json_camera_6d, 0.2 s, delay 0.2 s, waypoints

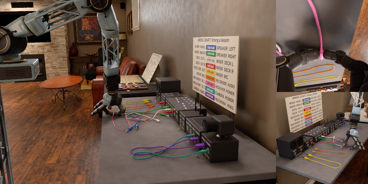R -156 144 1617, -2 80 61, -99 -11 10, 6, tips 0 -17 157, 30 125 157, 0 12 160, -30 124 157. Camera 469, -3 -98 -20
{"arm": {"position": [-0.156, 0.144, 1.617], "rotation": [-0.146, 0.596, -0.789, -0.989, -0.108, 0.102], "gripper": 0.006, "thumb": [0.000, -0.017, 0.157], "index": [0.030, 0.125, 0.157], "middle": [0.000, 0.012, 0.160], "ring": [-0.030, 0.124, 0.157]}}

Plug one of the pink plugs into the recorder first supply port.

{"arm": {"position": [-0.157, 0.146, 1.618], "rotation": [-0.143, 0.597, -0.790, -0.989, -0.111, 0.095], "gripper": 0.000, "thumb": [0.000, -0.016, 0.156], "index": [0.030, 0.123, 0.159], "middle": [0.000, 0.007, 0.157], "ring": [-0.030, 0.123, 0.159]}}
